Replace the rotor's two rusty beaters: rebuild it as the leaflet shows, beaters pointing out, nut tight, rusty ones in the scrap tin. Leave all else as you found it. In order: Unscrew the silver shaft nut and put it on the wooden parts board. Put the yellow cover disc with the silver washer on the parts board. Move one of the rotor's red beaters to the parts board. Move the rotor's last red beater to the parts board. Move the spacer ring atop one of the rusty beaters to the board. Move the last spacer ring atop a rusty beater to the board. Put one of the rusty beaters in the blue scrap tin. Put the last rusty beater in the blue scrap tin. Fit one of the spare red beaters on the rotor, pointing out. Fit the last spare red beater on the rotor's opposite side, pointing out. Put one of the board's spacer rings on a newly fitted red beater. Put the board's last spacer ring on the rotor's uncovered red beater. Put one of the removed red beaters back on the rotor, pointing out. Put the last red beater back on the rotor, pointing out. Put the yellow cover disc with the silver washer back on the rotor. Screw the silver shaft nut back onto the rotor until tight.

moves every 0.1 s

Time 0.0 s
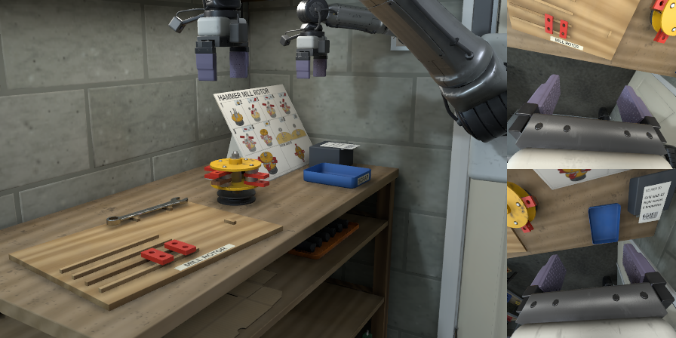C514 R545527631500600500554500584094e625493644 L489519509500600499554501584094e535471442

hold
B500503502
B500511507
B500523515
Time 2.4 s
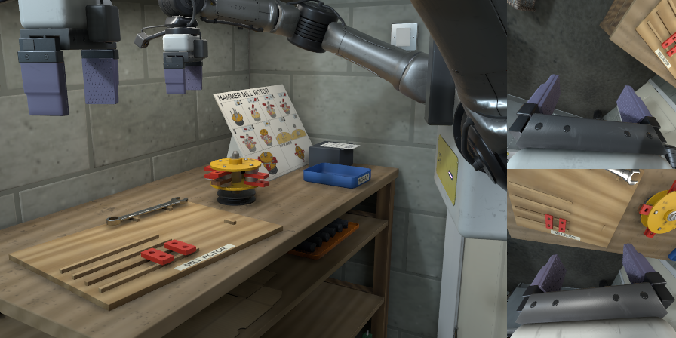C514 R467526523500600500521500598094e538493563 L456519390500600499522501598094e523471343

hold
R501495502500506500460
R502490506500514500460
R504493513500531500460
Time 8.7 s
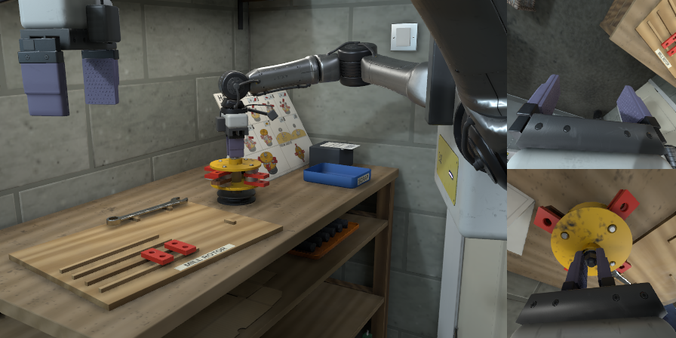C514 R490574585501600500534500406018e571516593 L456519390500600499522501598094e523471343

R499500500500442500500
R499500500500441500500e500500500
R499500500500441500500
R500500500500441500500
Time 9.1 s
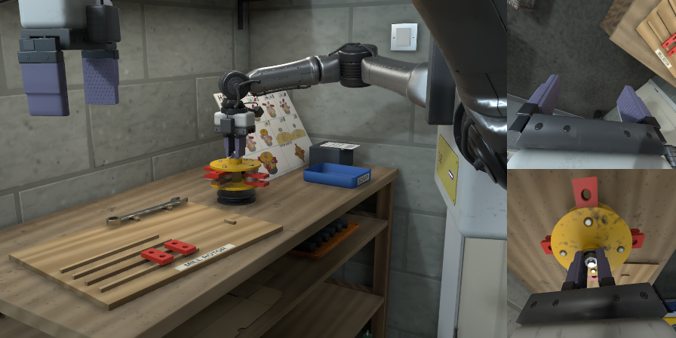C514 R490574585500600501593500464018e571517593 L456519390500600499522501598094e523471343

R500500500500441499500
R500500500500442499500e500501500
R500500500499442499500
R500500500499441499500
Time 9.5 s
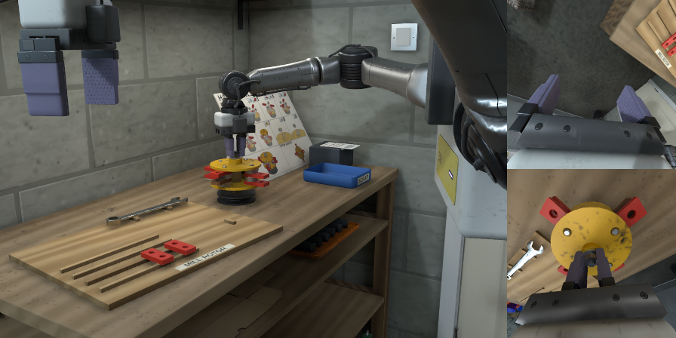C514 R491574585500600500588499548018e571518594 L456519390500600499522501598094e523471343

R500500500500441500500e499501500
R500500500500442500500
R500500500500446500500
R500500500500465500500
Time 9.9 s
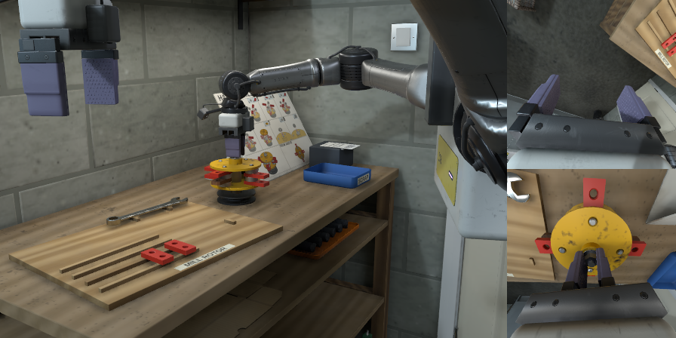C514 R491574585500600500527500596018e571519594 L456519390500600499522501598094e523471343

hold
R500500500500498500500
hold
R500500500500500500513
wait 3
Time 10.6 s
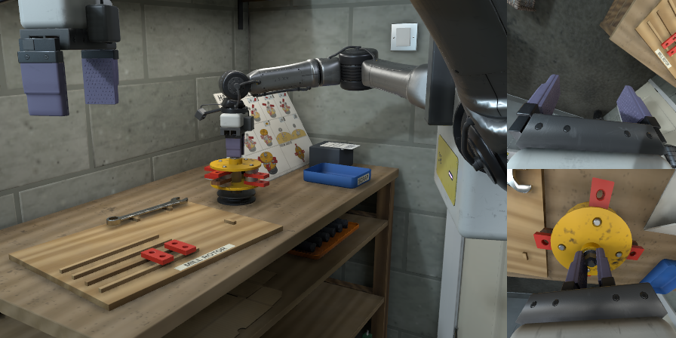C514 R491574585500600500522500597018e571519594 L456519390500600499522501598094e523471343

hold
hold
R500500500500504500500
R499500500500524500500e498496499
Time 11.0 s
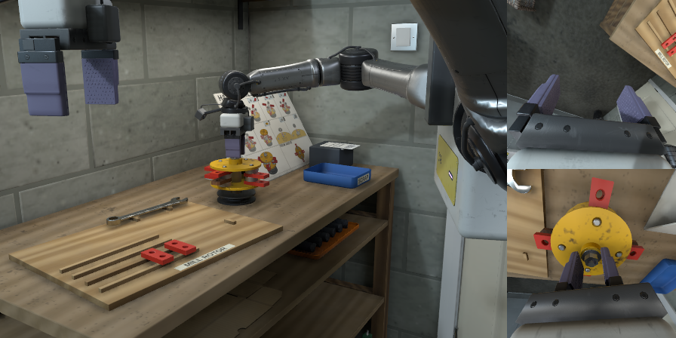C514 R491574585500600500525500597031e571519594 L456519390500600499522501598094e523471343

R499500500500546500500
R500500500500557500500
R501501500500559500500
R500500500500559500500e499496499
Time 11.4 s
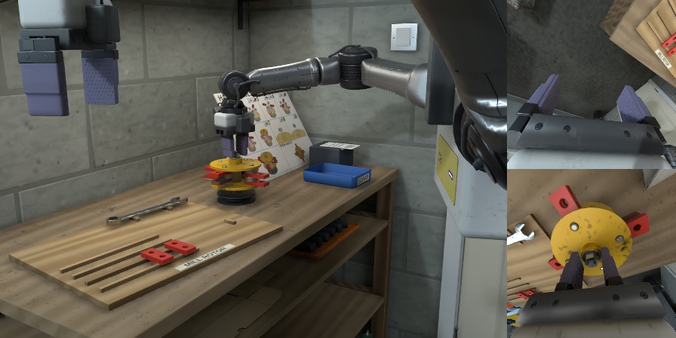C514 R490574586500600500584499554031e571518594 L456519390500600499522501598094e523471343

R500500500500560500500
R500499500500560500500
R500500500500559500500
R500500500501559501500e501498500
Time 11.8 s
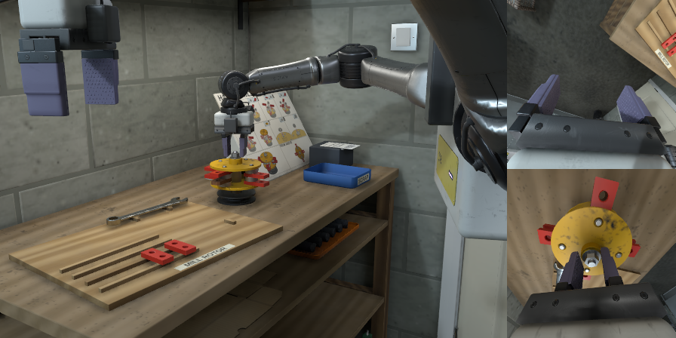C514 R490574585501600500595499470031e571518593 L456519390500600499522501598094e523471343

R500500500501559500500
R500500500500560500500e499495499
R500500500500560500500
R500500500501559501500
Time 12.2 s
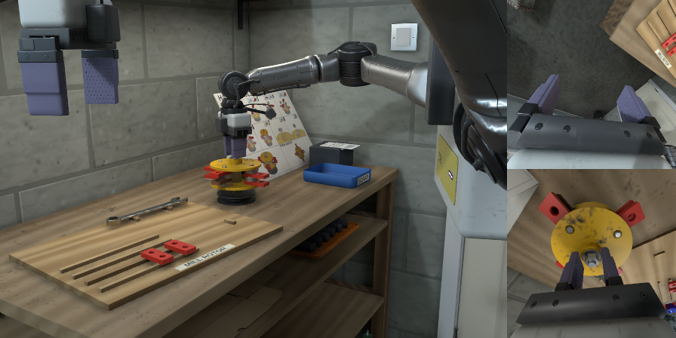C514 R490574586501600500538500407031e571516593 L456519390500600499522501598094e523471343

R500500500501559501500
R500500500500559500500e499497499
R500500500500559500500
R500500500500559500500
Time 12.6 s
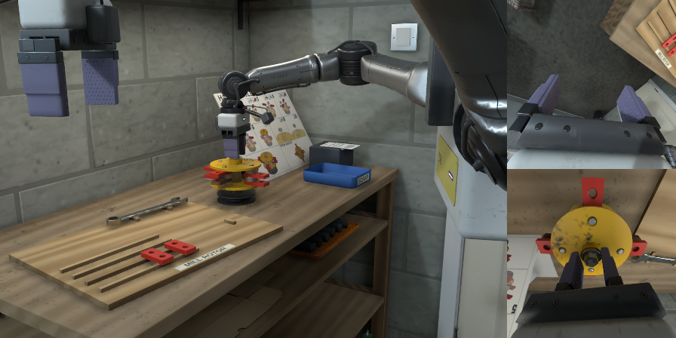C514 R490574585501600500454501411031e571515593 L456519390500600499522501598094e523471343

R500500500500560501500
R500500500500560500500e499495499
R500500500500559500500
R500499500501559500500
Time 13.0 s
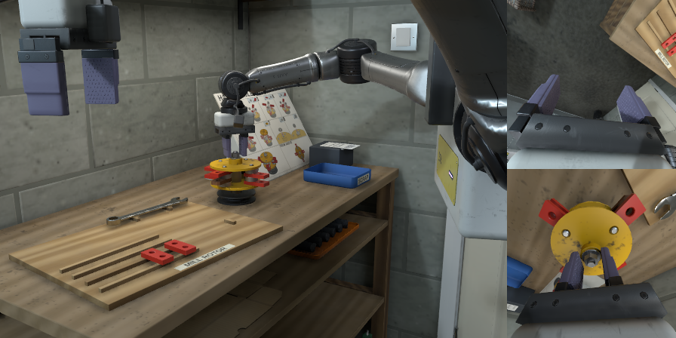C514 R490574585500600500402500478031e570514593 L456519390500600499522501598094e523471343

R501500500501560500500
R500500500500560500500e500496499
R500501500500555500469
R500500500500535500500
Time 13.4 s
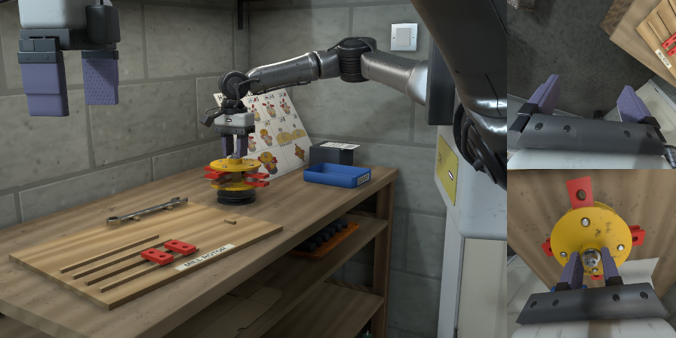C514 R490574586500600500419500559031e570513593 L456519390500600499522501598094e523471343

R500500500500513500500
hold
hold
hold
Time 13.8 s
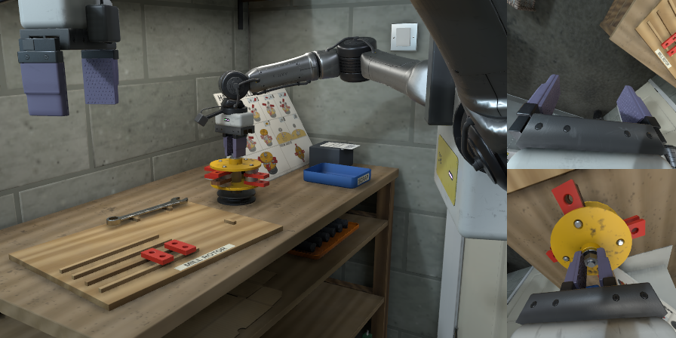C514 R491574585501600500427500568019e570513593 L456519390500600499522501598094e523471343

hold
hold
R499500500500496500500
R499500500500476500500
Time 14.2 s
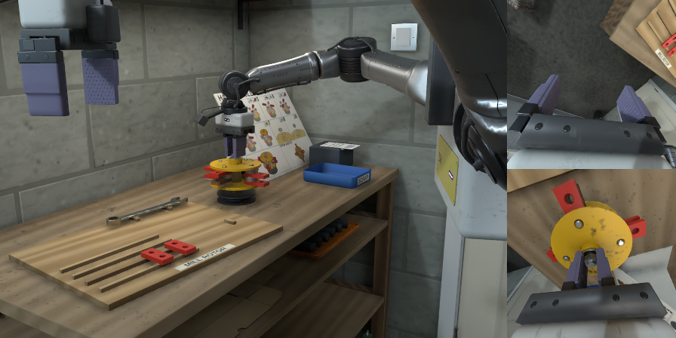C514 R491574585501600500425500567018e570513593 L456519390500600499522501598094e523471343

R499500500500454500500
R500500500500443500500e500500500
R500500500500440500500
R499500500500440500500
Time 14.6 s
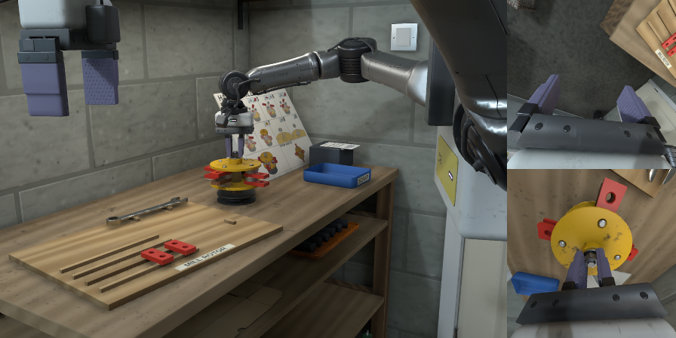C514 R491574585500600501400500497018e571514593 L456519390500600499522501598094e523471343

R499500500500441500500
R499500500500441500500
R500500500500440499500e500500500
R500500500500440499500
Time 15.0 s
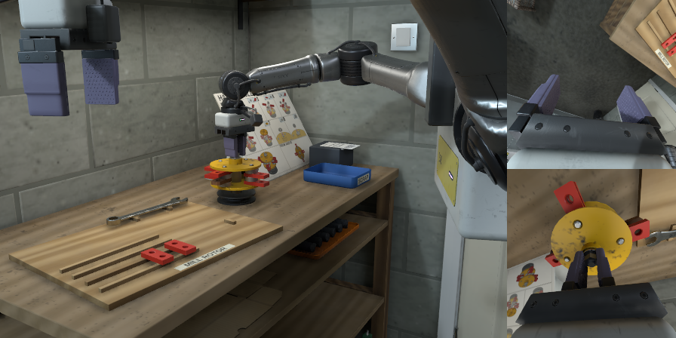C514 R490574585500600501438501422018e571515593 L456519390500600499522501598094e523471343

R499500500500440499500
R499500500499441500500
R499500500499441500500e500501500
R499500500500440500500
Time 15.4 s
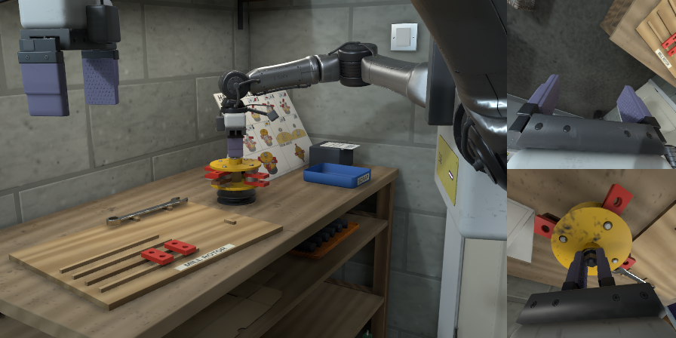C514 R491574585500600500520500402018e571516593 L456519390500600499522501598094e523471343

R499500500500440500500
R499500500500441500500
R499500500500441500500e500500500
R500500500500440499500
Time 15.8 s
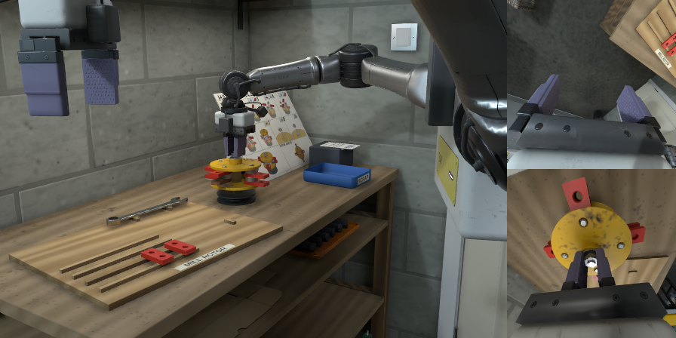C514 R490574585500600500588500452018e571517593 L456519390500600499522501598094e523471343

R499500500500440499500
R499500500500441499500
R499500500499441500500e500500500
R500500500499440500500
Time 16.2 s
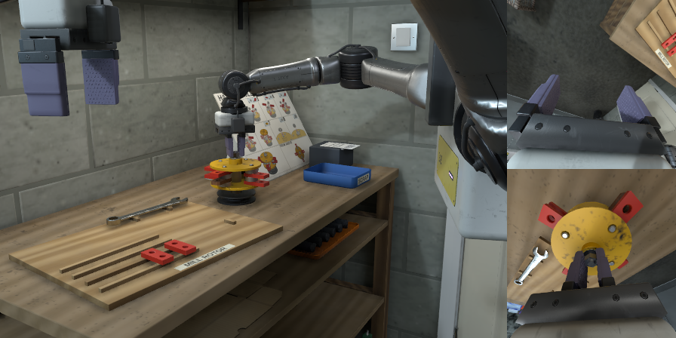C514 R490574585500600500593500536018e571518594 L456519390500600499522501598094e523471343

R500500500500440499500
R499500500500441499500
R499500500500445500500
R499500500500465500500
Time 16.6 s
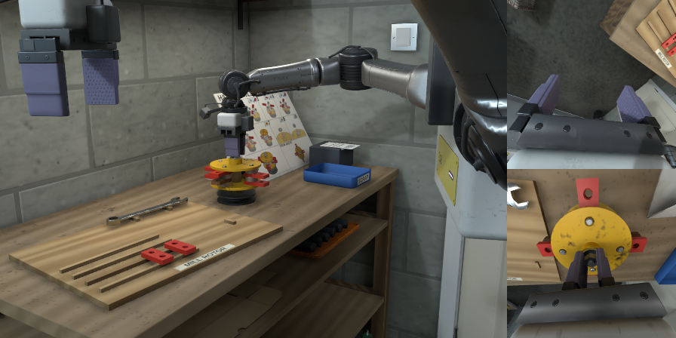C514 R491574585500600500534500594018e571519594 L456519390500600499522501598094e523471343

R499500500500486500500
Re499495499
hold
hold
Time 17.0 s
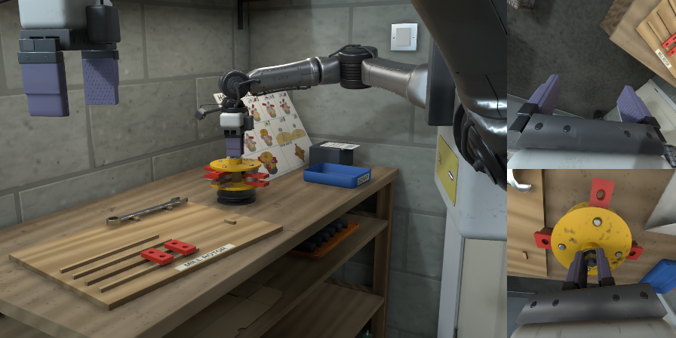C514 R491574585500600500522500598018e571518594 L456519390500600499522501598094e523471343

R499500500500501500513
hold
hold
hold
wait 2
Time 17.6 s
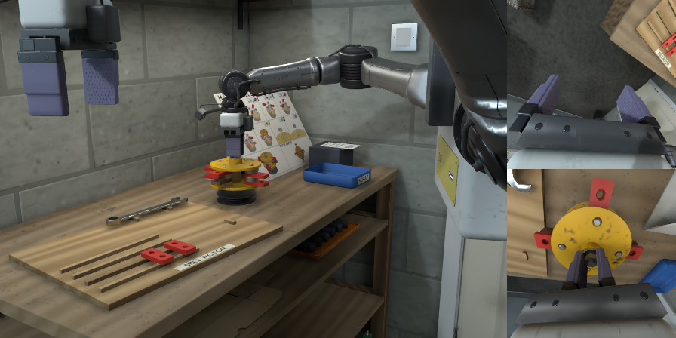C514 R490574585500600500522500598023e571518594 L456519390500600499522501598094e523471343

R500500500
hold
R500500500500504500500
R500500500500524500500
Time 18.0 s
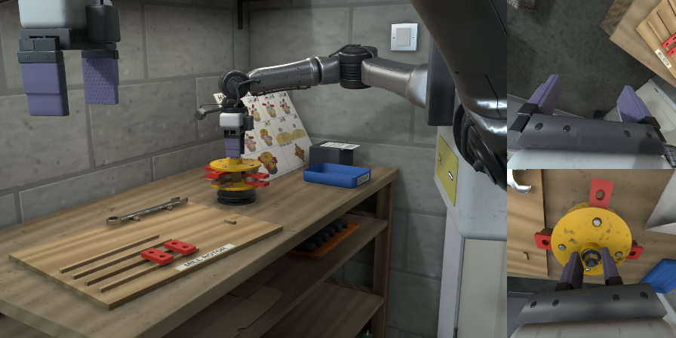C514 R490574585500600500524500597031e571518594 L456519390500600499522501598094e523471343

R500500500500546500500
R500500500500557500500
R500500500500559500500
R500500500501560500500e499496499
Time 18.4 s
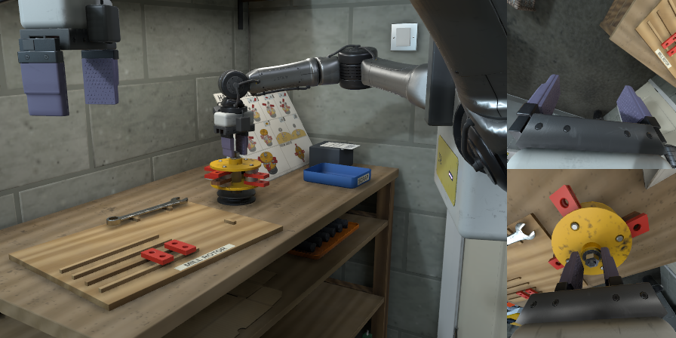C514 R490574585501600500584500554031e571518594 L456519390500600499522501598094e523471343

R500500500501560500500
R500499500500559501500
R500500500500559501500
R501500500500560500500e501496500
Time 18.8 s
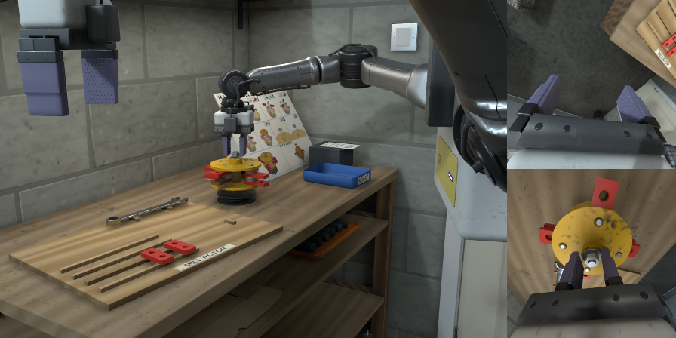C514 R490573586500600500595500470031e571518593 L456519390500600499522501598094e523471343

R500500500500559500500
R499500500501559500500
R500501500501560500500
R500500500500560501500e501497500
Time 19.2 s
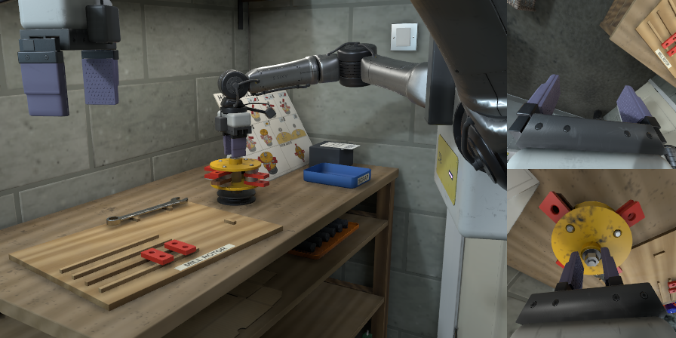C514 R490574585501600501538500408031e571517593 L456519390500600499522501598094e523471343

R501500500500559501500
R500500500500559500500
R500500500500559500500e499497499
R500500500500559500500
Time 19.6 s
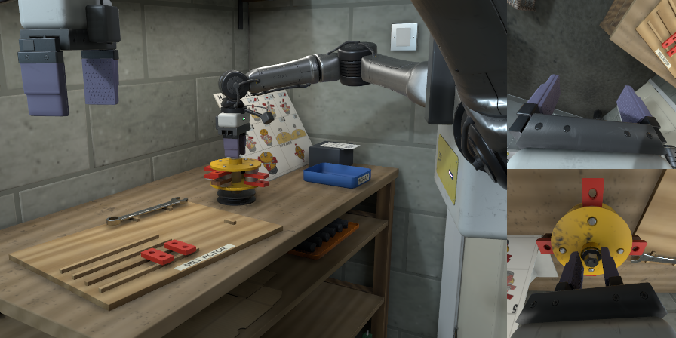C514 R490574585500600500454500411031e571515593 L456519390500600499522501598094e523471343

R500499500500559500500
R500500500501560500500
R500500500501560500500e500495499
R500500500500559500500
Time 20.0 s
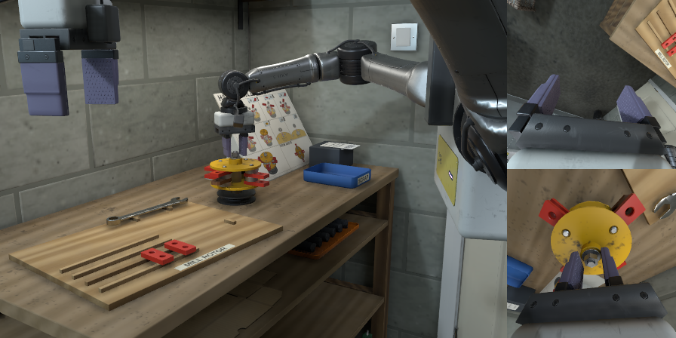C514 R490574585501600501402501478031e571514593 L456519390500600499522501598094e523471343

R500499500500559501500
R500501500500560500500e499496499
R500500500500556500469
R500499500500535500500
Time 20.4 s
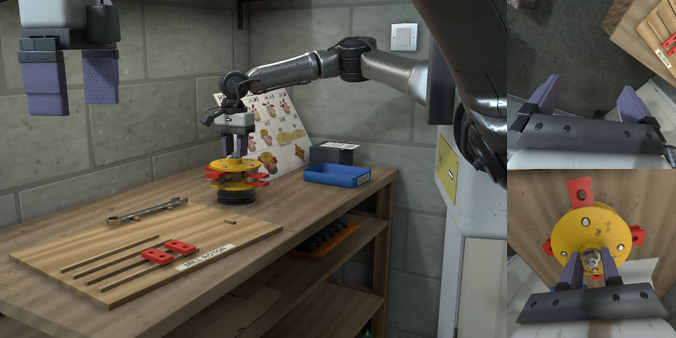C514 R490574585500600500420500559031e570513593 L456519390500600499522501598094e523470343

R500500500500513500500
hold
hold
hold
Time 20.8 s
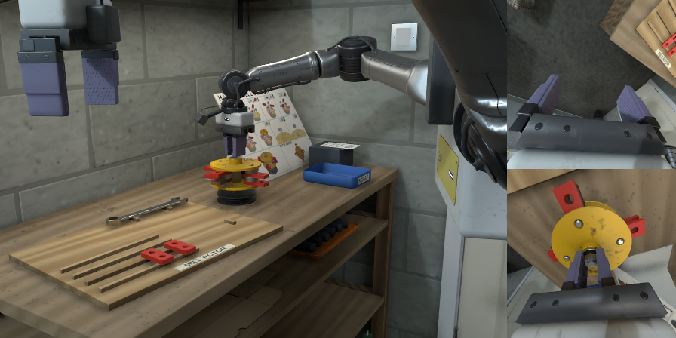C514 R490573585500600500427500568018e570513593 L456519390500600499522501598094e523471343

R500500500500496500500
R500500500500476500500
R500500500500454500500
R500500500500443500500
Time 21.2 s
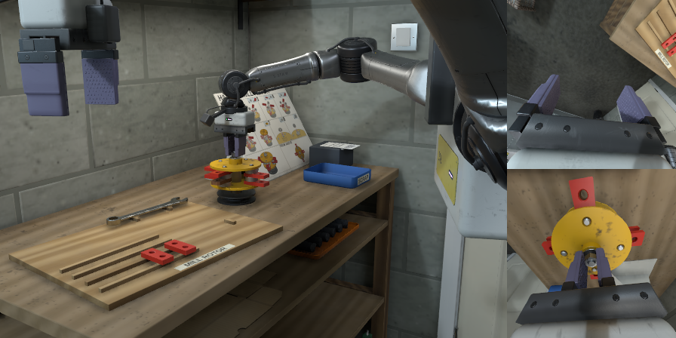C514 R490573585500600500408500540018e571514593 L456519390500600499522501598094e523471343

R499500500500441500500e500501500
R499500500500440500500
R499500500500440500500
R500500500500441500500
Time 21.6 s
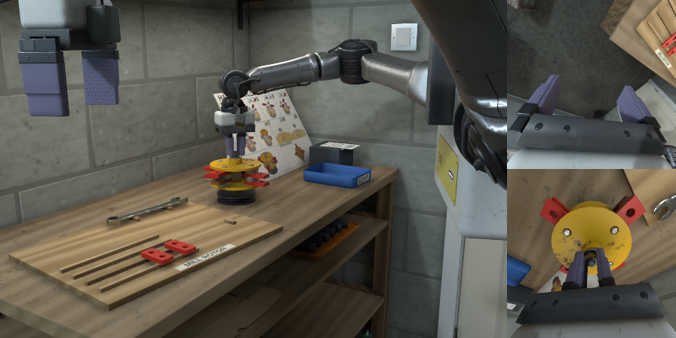C514 R491573585500600500410500455018e571515593 L456519390500600499522501598094e523471343

R500500500500441500500e500500500
R499500500500440499500
R499500500500440499500
R499500500500441500500
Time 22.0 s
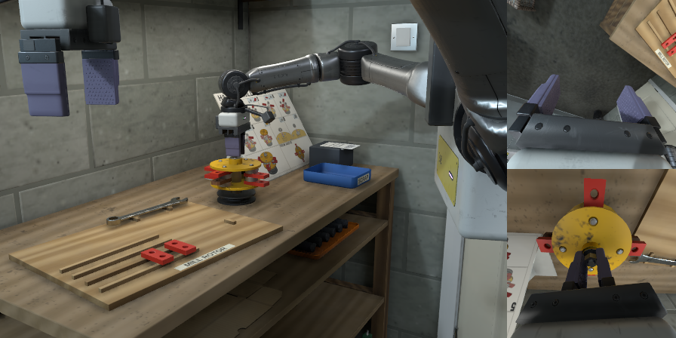C514 R491573585501600501477501403018e571516593 L456519390500600499522501598094e523471343

R499500500499441500500e500500500
R499500500500440500500
R499500500500440500500
R499500500499441500500
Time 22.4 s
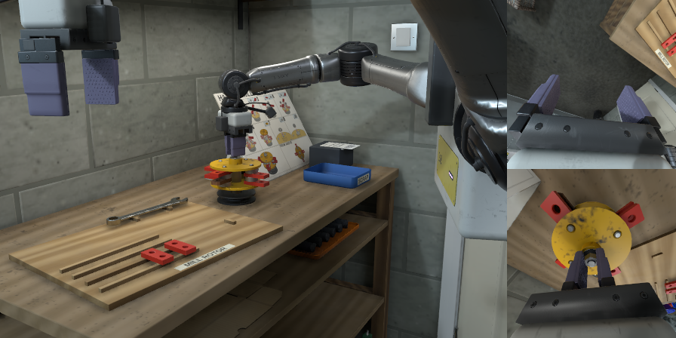C514 R491573585500600501560500420018e571516593 L456519390500600499522501598094e523471343

R499500500500441500500
R499500500500440500500e500500500
R499500500500440499500
R499500500500441499500
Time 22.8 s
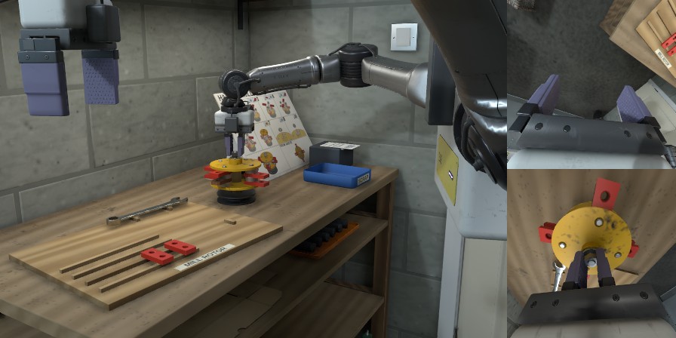C514 R490573585500600501600500494018e571517593 L456519390500600499522501598094e523471343

R499500500500441499500
R500500500499441500500e499500500
R500500500499440500500
R500500500500440500500
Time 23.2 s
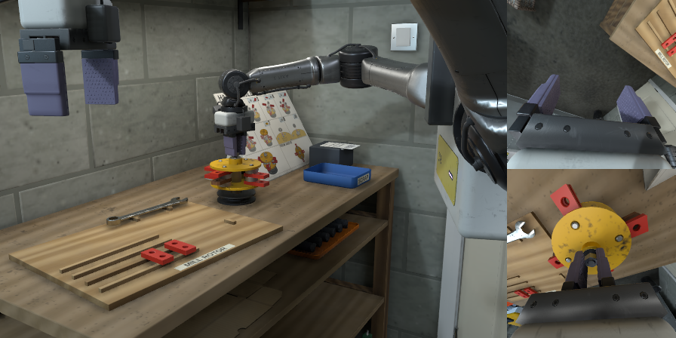C514 R490573585500600500569500572018e571518594 L456519390500600499522501598094e523471343

R499500500500444500500
R499500500500465499500
R500500500500487500500
hold
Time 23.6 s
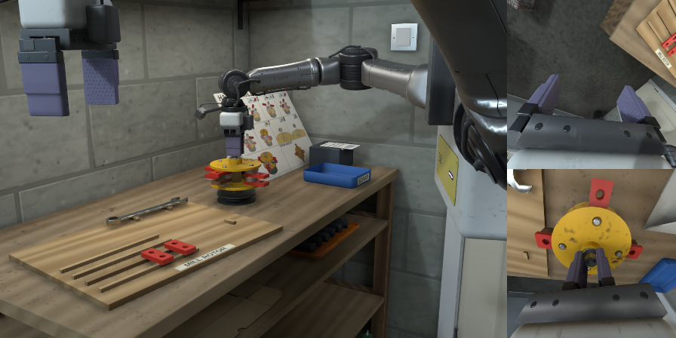C514 R490573585500600500522500597018e571519594 L456519390500600499522501598094e523471343

hold
R500500500500500500513
hold
hold
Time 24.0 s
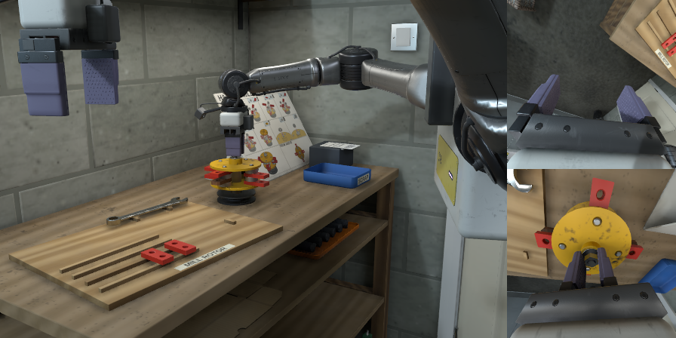C514 R490573585500600500522500598027e571519594 L456519390500600499522501598094e523471343

hold
R500500500500504500500
R500500500500524500500
R500500500500546500500e498495499
